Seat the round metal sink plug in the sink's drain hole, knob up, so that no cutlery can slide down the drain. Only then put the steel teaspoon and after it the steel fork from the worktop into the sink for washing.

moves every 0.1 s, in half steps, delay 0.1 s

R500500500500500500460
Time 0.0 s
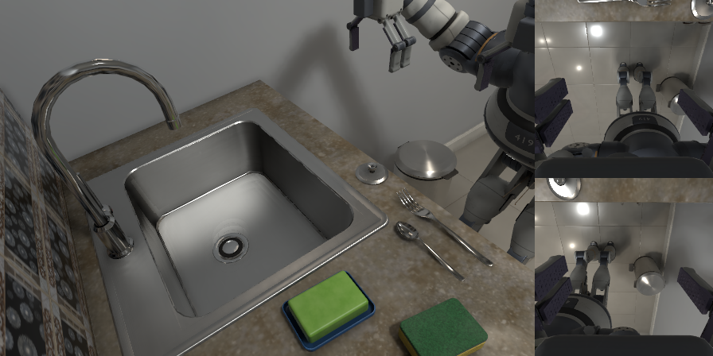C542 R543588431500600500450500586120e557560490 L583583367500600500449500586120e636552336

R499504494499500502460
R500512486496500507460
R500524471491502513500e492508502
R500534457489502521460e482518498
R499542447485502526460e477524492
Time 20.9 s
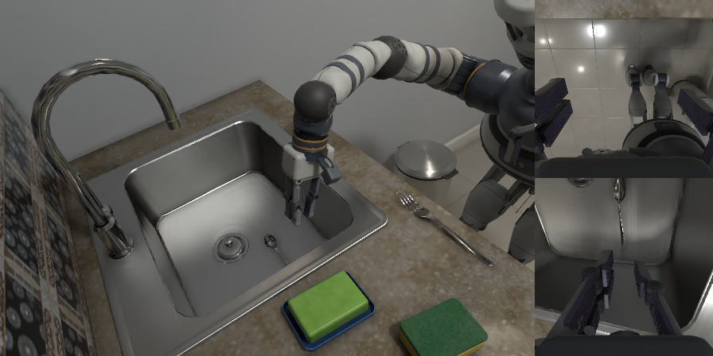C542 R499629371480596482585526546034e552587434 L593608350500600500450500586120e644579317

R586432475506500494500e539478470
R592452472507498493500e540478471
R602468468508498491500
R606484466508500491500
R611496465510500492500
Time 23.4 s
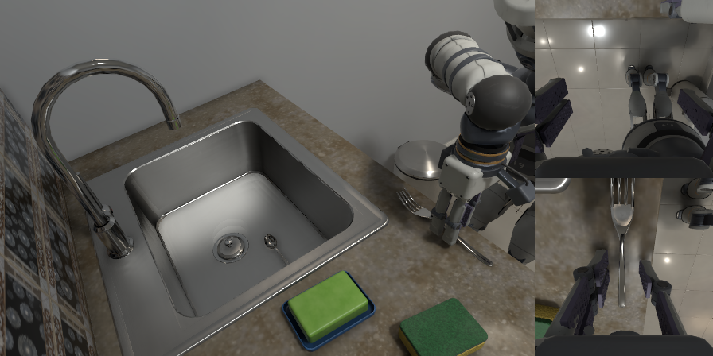C542 R560627348495600498586505551037e574584414 L593608350500600500450500586120e644579317

R500506500
hold
hold
R500500500500500500463
hold
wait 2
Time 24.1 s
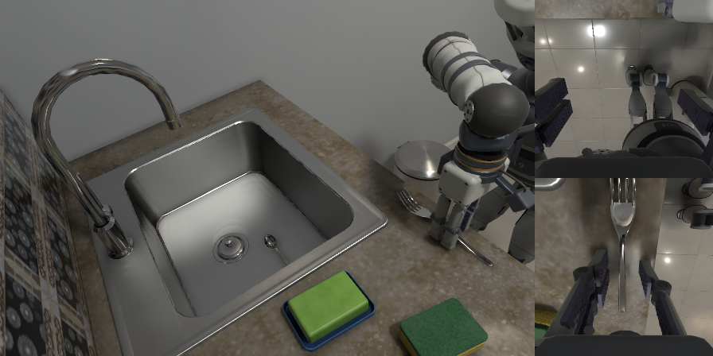C542 R560628348495600498586505551037e574584415 L593608350500600500450500586120e644579317

hold
hold
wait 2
R500498500
R502488504
R503476509
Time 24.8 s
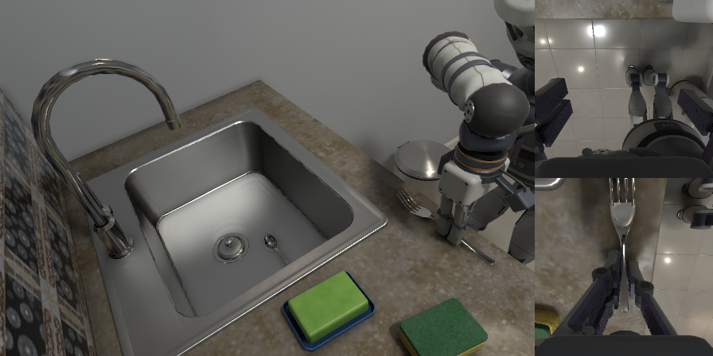C542 R560627348495600498586505551008e574584415 L593608350500600500450500586120e644579317

R506462516
R506456520
R507460519
R506470513501500498500
R503484507
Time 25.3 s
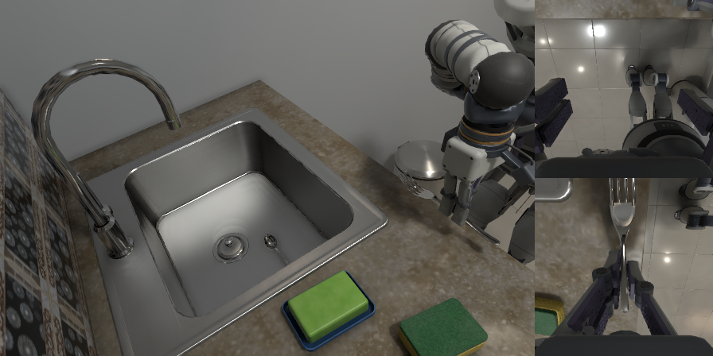C542 R561618352495600498586505551008e576579418 L593607350500600500450500586120e644579317

hold
hold
R485500505
R468498513499500502500
R440496523496502502500
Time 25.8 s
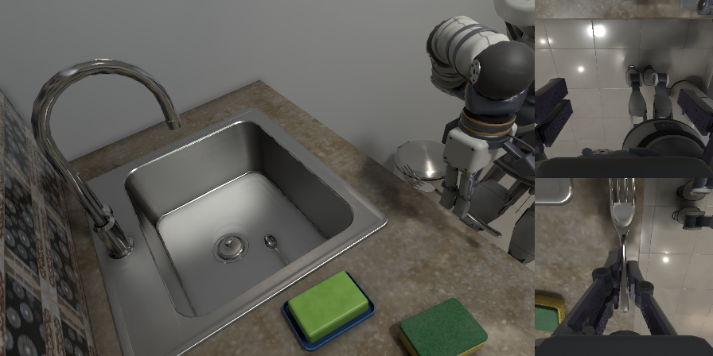C542 R560616354496600498586505551008e574579419 L593608350500600500450500586120e644579317

R419496533495500504500
R407494537494500506500
R401494538494500506500
R400494540494502506500
R400496540496502507500
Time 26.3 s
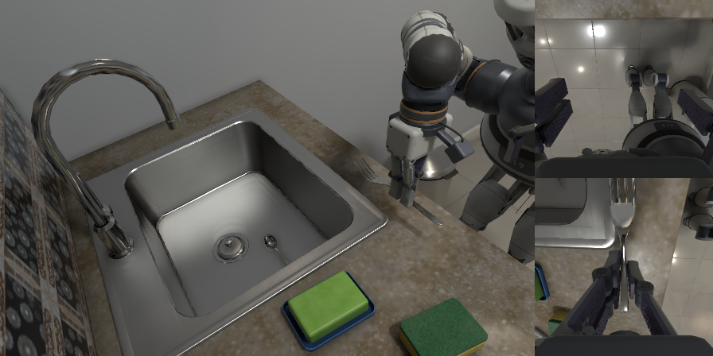C542 R537615363492599493586510550008e564578428 L593607350500600500450500586120e644579317

R399498542496500507500e462520521
R401500543493500507500
R404508545493500507500
R407518547496500507500 L500500500
R415534542497502505500
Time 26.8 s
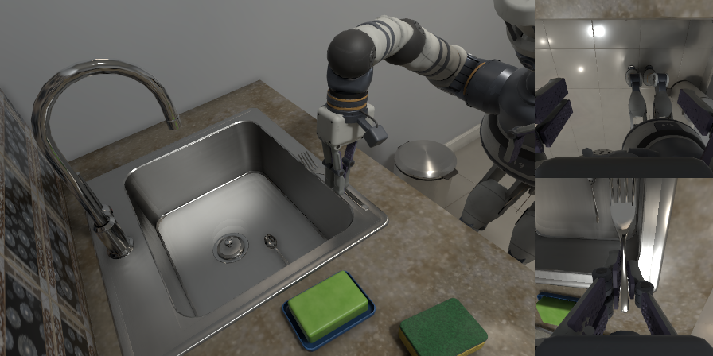C542 R510616375488598487585517549008e554583434 L593607350500600500450500586120e644579317

R423550538
R437568531503500499500
R453586522505500496500
R468600513508500495500
R481604507508500495500
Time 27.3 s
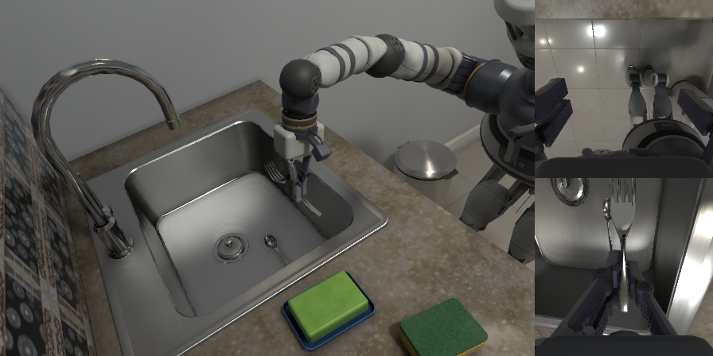C542 R493634383489599488586516549008e546593437 L593608350500600500450500586120e644579317

R490606501509500494500
R497604498509500494500
R499594497509498494500e488556485
R499582497508500495500
R499564497504500498500
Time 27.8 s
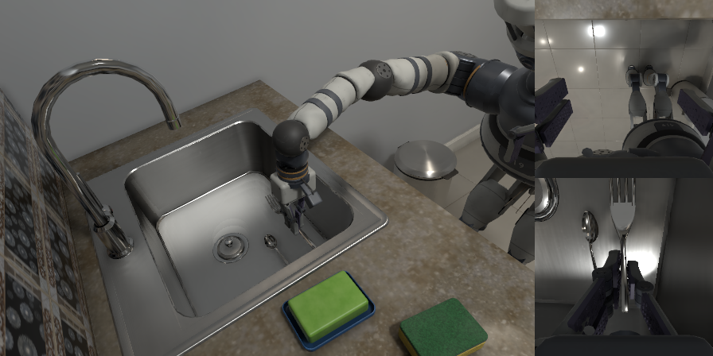C542 R491661384495600496586506550008e542607433 L593607350500600500450500586120e644579317

R501546498503500499500
R500528500
R498516499500500500517
hold
hold
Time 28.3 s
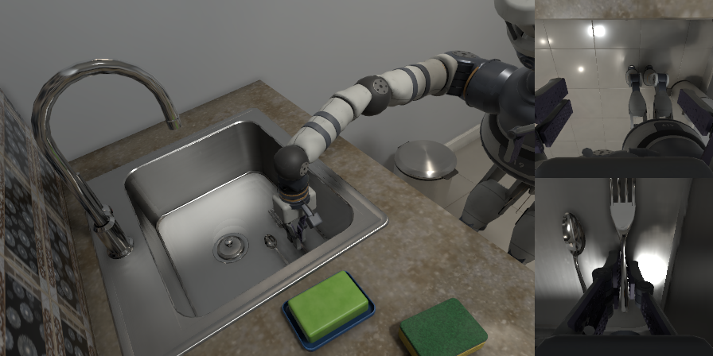C542 R491670383496600498586505550008e542611432 L593608350500600500450500586120e644579317

hold
hold
hold
hold
hold
R502490501
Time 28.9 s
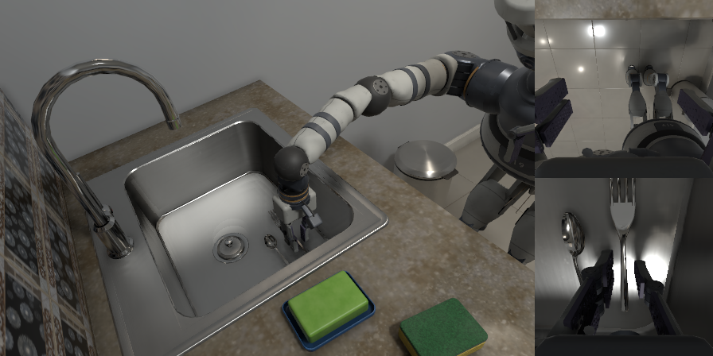C542 R491670383495600498586505550025e542611432 L593607350500600500450500586120e644579317

R502474501
R502446501
R502420501499500502500
R501402503496500502500
R500392507495500504500
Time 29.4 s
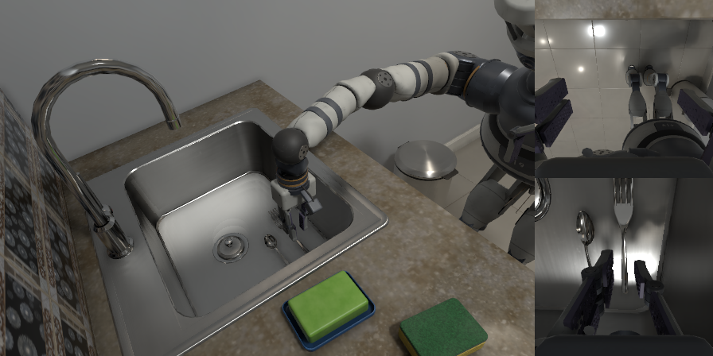C542 R492654384494600497586507550025e544604431 L593607350500600500450500586120e644579317

R502392508496500507500
R505392510496500507500
R512394515497500505500
R523398520498500503540
R539410525502500497540e523462505
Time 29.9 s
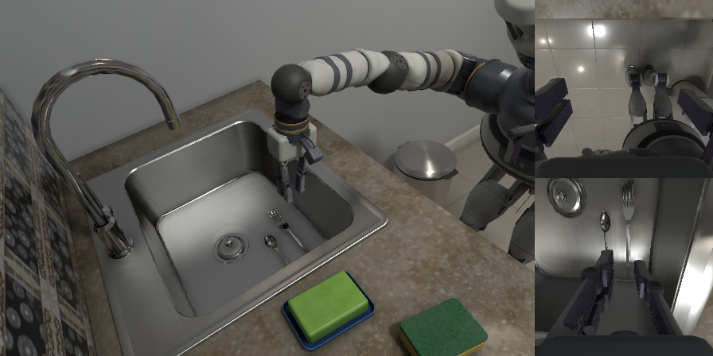C542 R494625387489599493586513550025e550593430 L593608350500600500450500586120e644579317

R550426530505500492540e523476486
R547450523508500491540e522488481
R537474517508500491540e511488498
R521490511504500493540e504488505
R507498507502500497540e499496504
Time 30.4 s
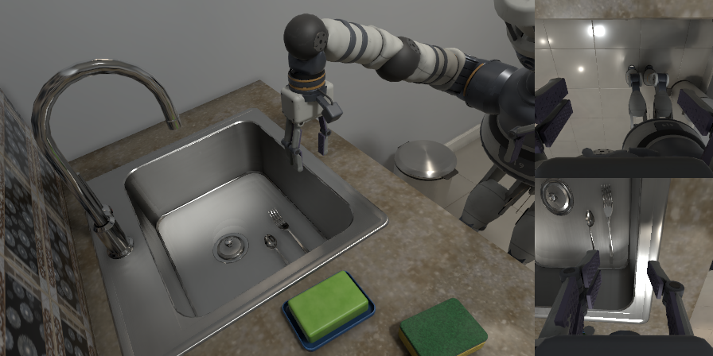C542 R504612392495600497586506550065e554588429 L593607350500600500450500586120e644579317

R502502501501500498540e499498502
R500502500501500498540
R500502500500500500540
R500502500500500500540
R500500500500500500540
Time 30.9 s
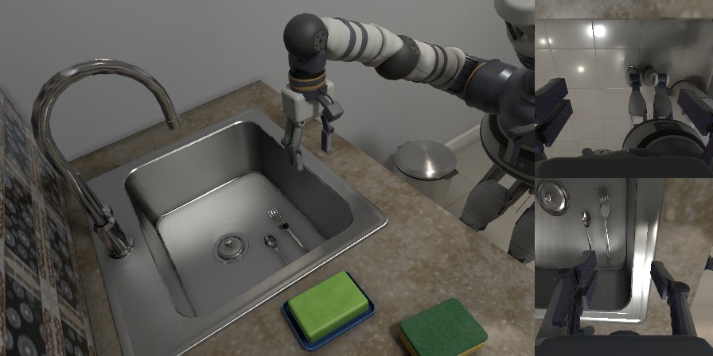C542 R504613392496600498586505550067e554588429 L593608350500600500450500586120e644579317

R500500500500500500540
R500500500500500500536
hold
hold
hold
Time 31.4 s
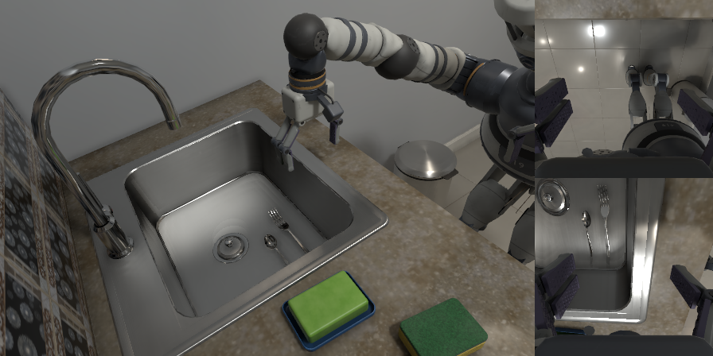C542 R504613392496600498586505550120e553588429 L593607350500600500450500586120e644579317

hold
hold
hold
hold
hold
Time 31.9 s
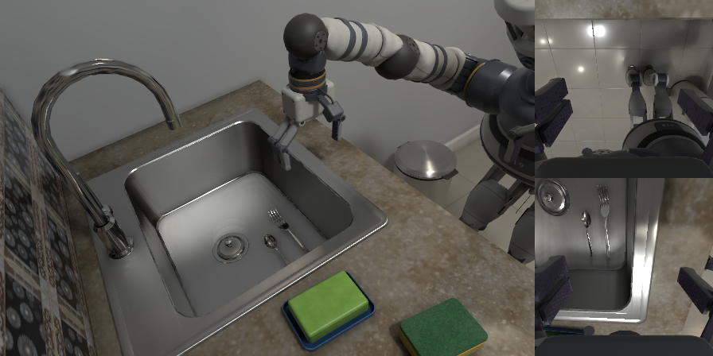C542 R504613392496600498586505550120e553588429 L593607350500600500450500586120e644579317

hold
hold
hold
hold
hold
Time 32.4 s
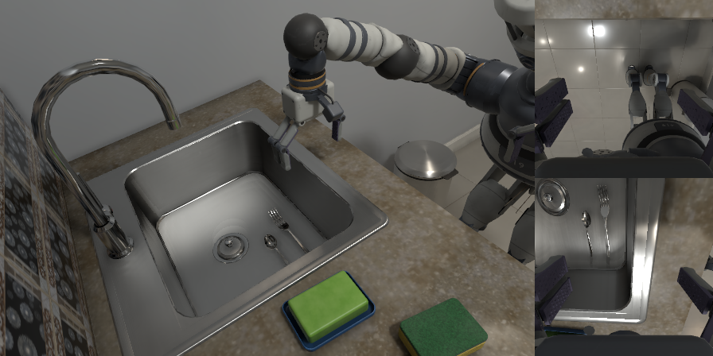C542 R504613392496600498586505550120e553588429 L593607350500600500450500586120e644579317

done
